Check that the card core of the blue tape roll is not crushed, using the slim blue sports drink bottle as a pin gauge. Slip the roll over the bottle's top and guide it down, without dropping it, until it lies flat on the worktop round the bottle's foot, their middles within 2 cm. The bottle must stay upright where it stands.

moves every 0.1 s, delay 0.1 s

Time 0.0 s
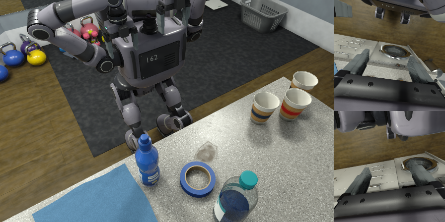C548 R453625446500600500584500554094e385594442 L503603453500600500584500555094e530583510

hold
Re499498505
Re498495514
Re498493520
Re498493523
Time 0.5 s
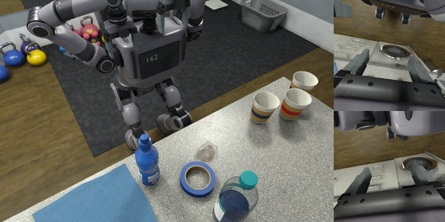C548 R453625446500600500584500554094e385592447 L503603453500600500584500555094e530583510

R500500499500500500460e499494521
R499505495500502499460e496500506
R498511489500504498486e493508490
R496518480500507496500e488514483
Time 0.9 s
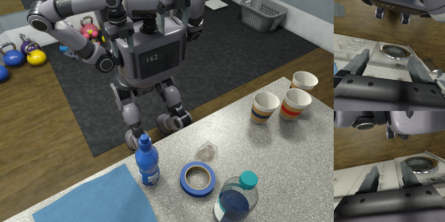C548 R453627444501600500586499551050e383592450 L503603453500600500584500555094e530583510

R496524474500510494500
R495531468500513493500
R494535463500515492500
R493536461500515491500
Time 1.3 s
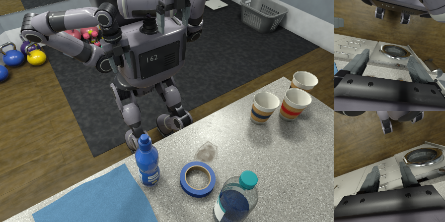C548 R451640431511599500593489534050e375601442 L503603453500600500584500555094e530583510

R492536461500515490500
R493536461499515489500
R493536460499515489500
R492535460499514489500
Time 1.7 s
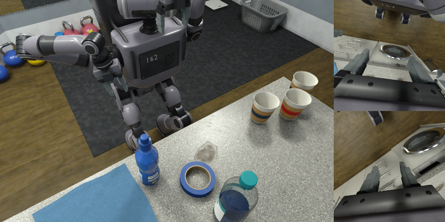C548 R448653416525597496596476516050e368613436 L503603453500600500584500555094e530583510

R492533461499514489500
R494526467499512489500
R497520474498510491500
R499517477498508491500e507577480
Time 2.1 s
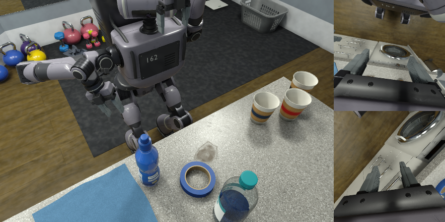C548 R446666401539591490592460499050e361637430 L503603453500600500584500555094e530583510

R501515475498509489500
R502513471497510487500
R510503472495511486500
R519492475494510486500e508516497
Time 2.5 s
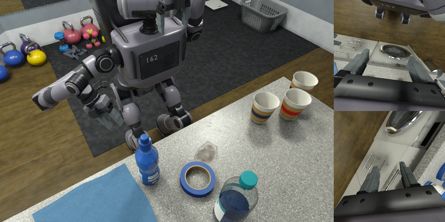C548 R447672390553583481583445489050e366669423 L503603453500600500584500555094e530583510

R526484480494509489500e506495491
R528482483495508492500e504481488
R528482485496508494500
R529482484497509495500
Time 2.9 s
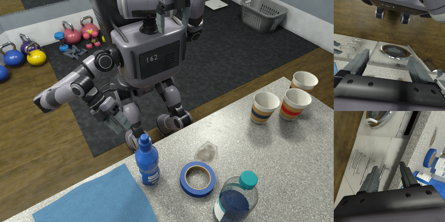C548 R458666381561572468572432483050e369669420 L503603453500600500584500555094e530583510

R533482480497510495500
R537482478497512495500
R540483475498514496500
R542484472499515496500
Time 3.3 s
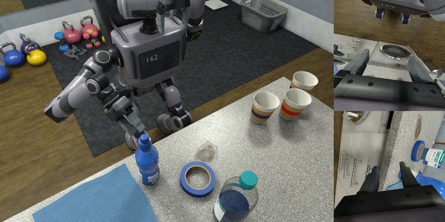C548 R476657371559566454562426473050e390669404 L503603453500600500584500555094e530583510

R543486469499516496500
R542488467499517496500
R541491466500518497500
R539493465501518497500
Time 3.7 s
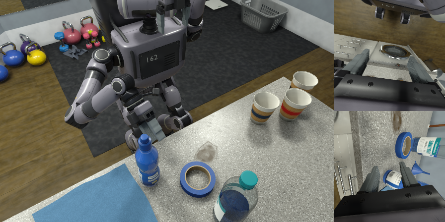C548 R494652358549564440550423459050e414666397 L503603453500600500584500555094e530583510

R538495464501519497500
R536497463501519496500
R536499464501518496500
R533500465502518497500e545472506
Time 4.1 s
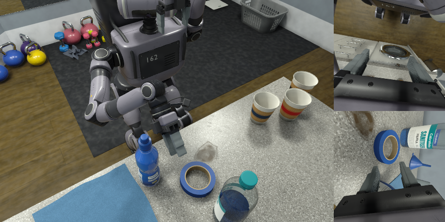C548 R509650344536563432535423447050e430660396 L503603453500600500584500555094e530583510

R529500468502516497500e539468510
R523499473501514497500e534469512
R516501480501510498500e527475512
R510501486500506498500e520483509
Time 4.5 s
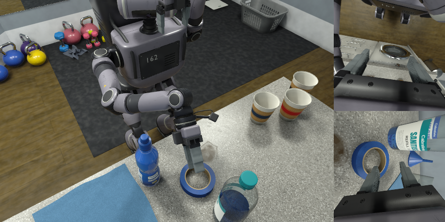C548 R522650332521564426519423439050e451645402 L503603453500600500584500555094e530583510

R504501492500503499500e510491505
hold
hold
hold
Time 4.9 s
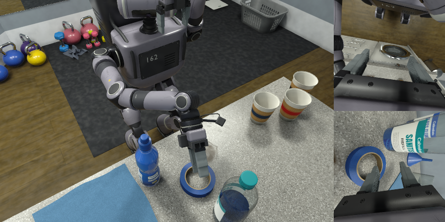C548 R523650330520564426517423438050e454642403 L503603453500600500584500555094e530583510

hold
hold
R499501499
hold
hold
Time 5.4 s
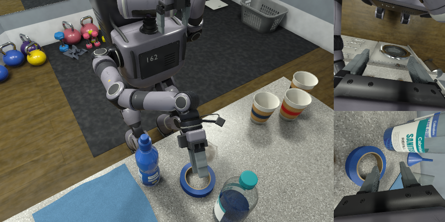C548 R523650329520564426517423438050e454643403 L503603453500600500584500555094e530583510

hold
R501505499
R502511498
R502519498
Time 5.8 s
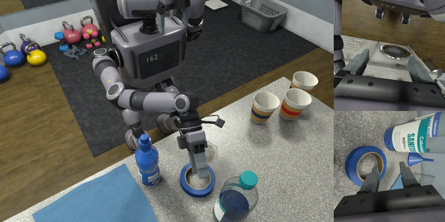C548 R523652329520564426517423438050e454643403 L503603453500600500584500555094e530583510

R501523501
R494517515
R486505530
R480499538
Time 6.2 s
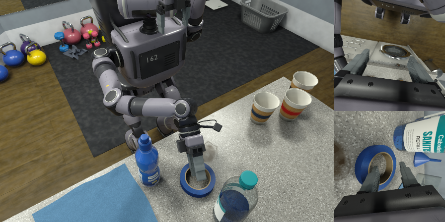C548 R521659335520564426517423438050e446650399 L503603453500600500584500555094e531583510

R480500539
R480501538501500500500
R481502539e476502495
R481502539e477497497
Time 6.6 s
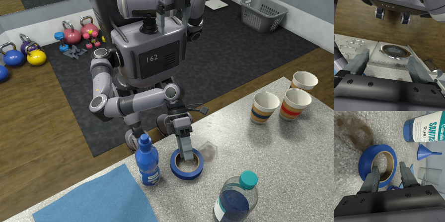C548 R512658352521564426517423439049e434653396 L503603453500600500584500555094e531583510

R481502538e477491497
R482502535e479484499
R484502532e484486499 Le499501500
R488502523e490492500
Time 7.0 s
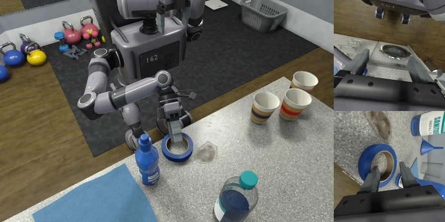C548 R504658367520563425517423439049e426648395 L503603453500600500584500555094e530584510

R492501515e493493500
R496496506499501500500e497490501
R499490503496500499500e497489501
R499486509491500497500e495487501
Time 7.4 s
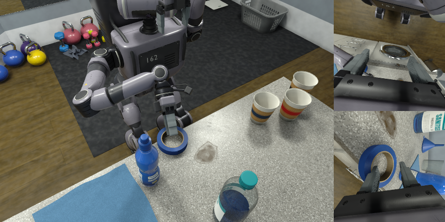C548 R502657371520562424516421441050e424644396 L503603453500600500584500555094e530583510

R496487519488500496500e494483502
R493492528487500496500e494480503
R491498531486500496500e498481504
R493505525485500497500e503484504
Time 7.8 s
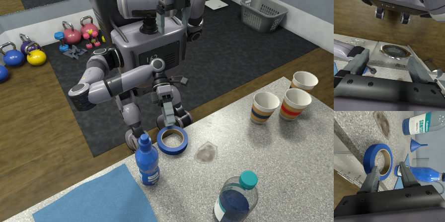C548 R499653382524544414511410457050e422636397 L503603453500600500584500555094e530583510

R496510516485500497500e507488503
R498514509485500496500e509492502
R499516506485500496500e513495502
R499517504486500496500e517496503
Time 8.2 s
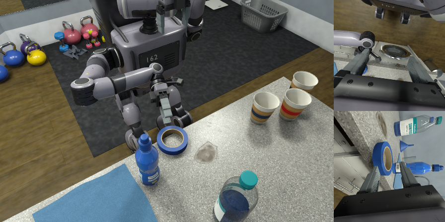C548 R498658386526525407506403476050e424633398 L503603453500600500584500555094e530583510

R499517503486500496500e520496503
R501515498487500497500e519495503
R503513491490500498500e517492505
R503507486494500499500e509490505
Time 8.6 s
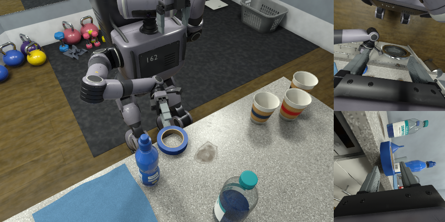C548 R498665386526502404501400498050e433630399 L503603453500600500584500555094e530583510

R503502486e503491504
R502501492
R501501497500500500500
hold
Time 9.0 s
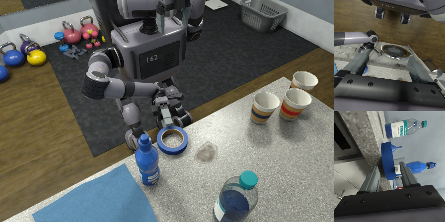C548 R499666382526500404500400500050e434628400 L503603453500600500584500555094e530583510

hold
hold
hold
R500499501
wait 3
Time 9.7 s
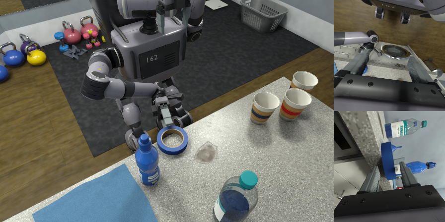C548 R499666382526500404500400500050e434628400 L503603453500600500584500555094e530583510

R501500499500500500460e502497502
R501500499500500500460e503494503
R500499499500500500460e502495502
hold
R500500500500500500476
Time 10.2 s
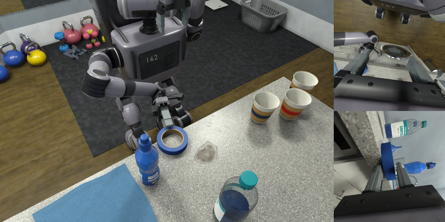C548 R499666382526500404500400500024e435626401 L503603453500600500584500555094e530583510

hold
hold
R500499500
R500495500
R500490499e497487505
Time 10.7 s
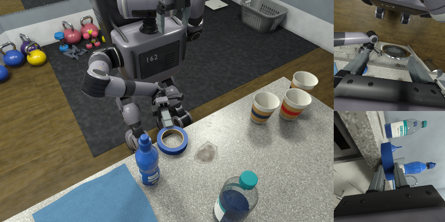C548 R499665382526500404500400500024e435626401 L503603453500600500584500555094e530583510

R499480498e495473511
R498470498500499500500e488469513
R498460497e478472512
R497453495500498499500e470476512
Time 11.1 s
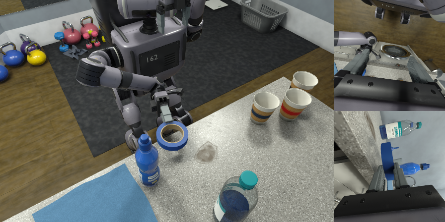C548 R499653381527501404501400500024e429614406 L503603453500600500584500555094e530583510

R496449494499497499500
R495448493499497500500
R494449491499496500500e462492509
R493449489499495500500
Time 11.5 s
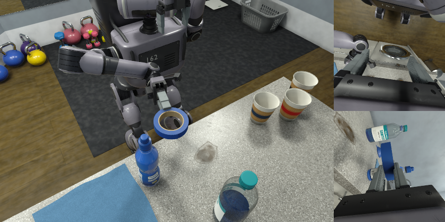C548 R497634378531500405500400500024e418608410 L503603453500600500584500555094e530583510

R491451486499494500500
R489452484500493499500
R486455480500492499500
R484459476499490500500
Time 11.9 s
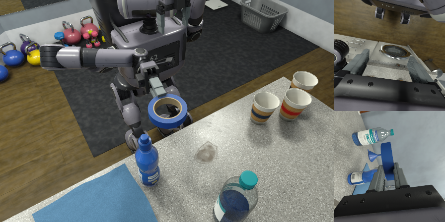C548 R492611371542500409500400500024e397609414 L503603453500600500584500555094e530583510

R481467470499487500500
R478474466499485500500e465522506
R476486463500485500500
R477496463500485500500
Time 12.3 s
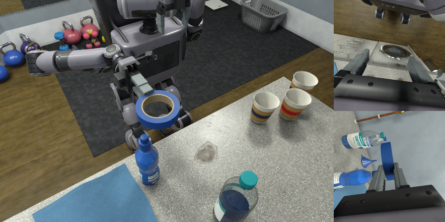C548 R483599356560500420500400500024e383618416 L503603453500600500584500555094e530583510

R480504467499486500500e484525498
R484506473499489500500e490519498
R489505482499493500500
R493503490500496500500
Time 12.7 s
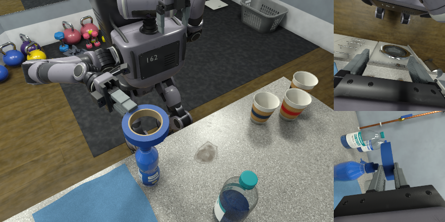C548 R477601345572500431500400500024e378625416 L503603453500600500584500555094e530583510

R497501495
R499500498
hold
hold
R500504501
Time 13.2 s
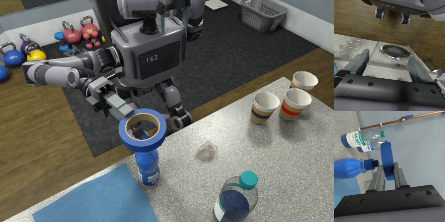C548 R476602343574500432500400500024e377626416 L503603453500600500584500555094e530583510

R500509501
R500518501
R500526502
R500534502
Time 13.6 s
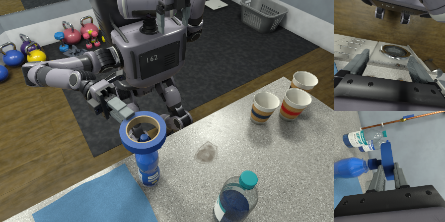C548 R476607344573500432500400500024e375630416 L503603453500600500584500555094e530583510

R500538501
R500541501500499500500
R500542501
R500543501
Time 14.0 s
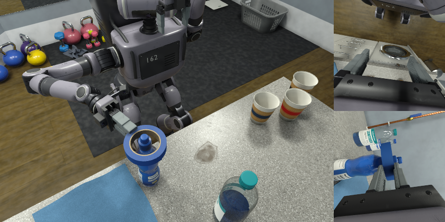C548 R476622344574500432500400500024e373637415 L503603453500600500584500555094e530583510

R501541501
R500531500
R500520500
R500515500
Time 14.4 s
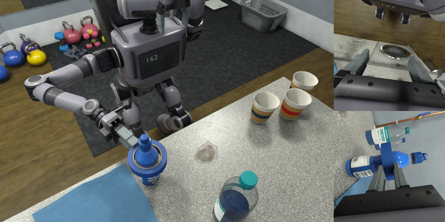C548 R476638344574500433500400500024e372645415 L503603453500600500584500555094e530583510

R501514500
R501515500
R499518500500500501500
R498526500502500503500
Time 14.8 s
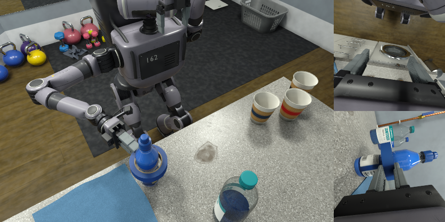C548 R476646344574500433500400500024e371652415 L503603453500600500584500555094e530583510

R500529500504500504500e500513500 Le500499500
R501523500505500506500
R500517500507500507500
R500510500507500507500
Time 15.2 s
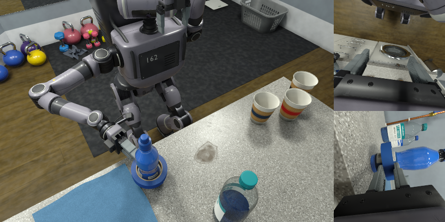C548 R476657344573510433508401493024e372655415 L503603453500600500584500555094e530583510

R501509500506500506500
R501506499504500505500
R500503500502500503500
R499501500501500501500
